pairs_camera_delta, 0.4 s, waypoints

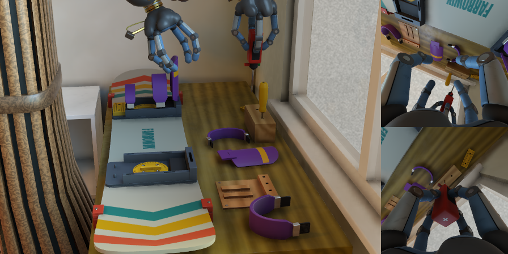R 211 -269 1774, 1 89 46, 100 -4 6, 35, tips 0 -25 178, 27 0 178, 0 29 178, -27 1 178. L -31 -204 1696, 44 88 16, -81 31 51, 83, tips 0 52 178, 52 0 178, 0 -51 179, -52 0 179. Base. Camera 743, -1 -92 -38

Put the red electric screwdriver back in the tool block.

R: position x=+25 y=+43 z=+80 rotation rx=-5.8 ry=+1.3 rz=-0.3 grip=-15 thumb thumb_x=+0 thumb_y=+31 thumb_z=-20 index index_x=-43 index_y=+2 index_z=-31 middle middle_x=-1 middle_y=-45 middle_z=-32 ring ring_x=+42 ring_y=-1 ring_z=-31 | L: position x=+0 y=+0 z=+0 grip=+1 thumb thumb_x=+0 thumb_y=+0 thumb_z=+0 index index_x=+0 index_y=+0 index_z=+0 middle middle_x=+0 middle_y=+0 middle_z=+0 ring ring_x=+0 ring_y=+0 ring_z=+0 | base forward=+0 left=+0 turn_left=+0.0
